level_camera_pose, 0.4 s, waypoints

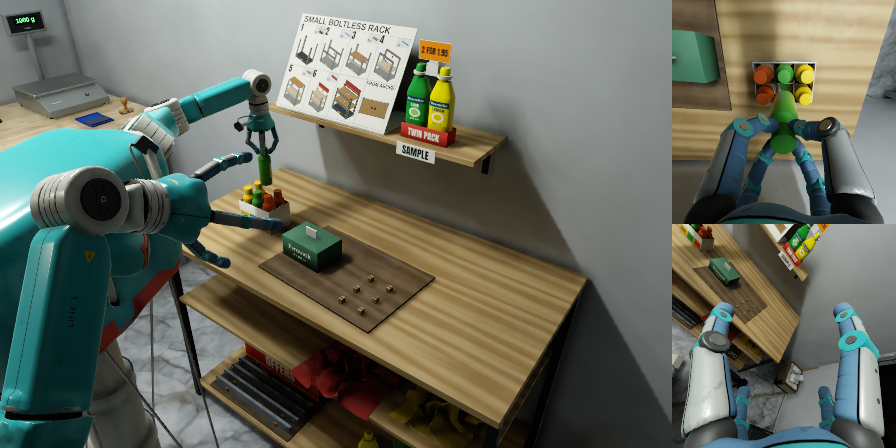R -140 345 595, 54 46 71, 81 -4 -58, 126, tips 0 -73 123, 72 0 123, 0 72 123, -72 0 123. L -234 650 1495, 1 100 0, -99 1 -10, 19, tips 0 16 122, 17 0 122, 0 -17 122, -16 0 122. Base. Camera 905, -1 52 85, 100 1 0
R465586399554546571581496442126t500500500i500500500m500500500r500500500 L442662624501600500401501490019t500500500i500500500m500500500r500500500 B500500500

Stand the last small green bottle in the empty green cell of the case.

L442681624503600500401503490006t500481489i472501481m500528481r529501480
